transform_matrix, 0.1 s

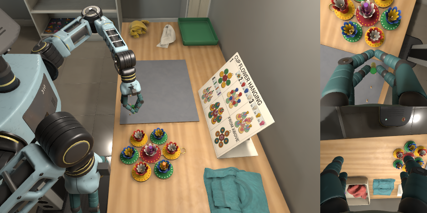R 353 -300 363, 0 0 -100, 0 100 0, 112, tips 19 -66 131, 19 66 131, -19 66 131, -19 -66 131. L 409 128 147, 11 -34 -94, -95 -31 0, 0, tips 19 8 130, 19 -5 130, -19 -13 131, -19 12 131. Base. Camera 491 -485 881, 4 65 -76, 100 -2 3
right matrix: -1.000 0.000 -0.002 0.353 0.000 1.000 -0.002 -0.300 0.002 -0.002 -1.000 0.363; gripper: 0.112; thumb: 0.019 -0.066 0.131; index: 0.019 0.066 0.131; middle: -0.019 0.066 0.131; ring: -0.019 -0.066 0.131
left matrix: 0.292 -0.950 0.108 0.409 -0.889 -0.311 -0.336 0.128 0.353 0.003 -0.936 0.147; gripper: 0.000; thumb: 0.019 0.008 0.130; index: 0.019 -0.005 0.130; middle: -0.019 -0.013 0.131; ring: -0.019 0.012 0.131
base: 0.000 0.000 0.000

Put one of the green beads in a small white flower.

right matrix: -1.000 0.000 -0.003 0.353 0.000 1.000 0.001 -0.300 0.003 0.001 -1.000 0.363
left matrix: 0.290 -0.950 0.111 0.422 -0.886 -0.311 -0.343 0.051 0.360 0.001 -0.933 0.146; thumb: 0.019 0.006 0.130; index: 0.019 -0.001 0.129; middle: -0.019 -0.007 0.129; ring: -0.019 0.006 0.129
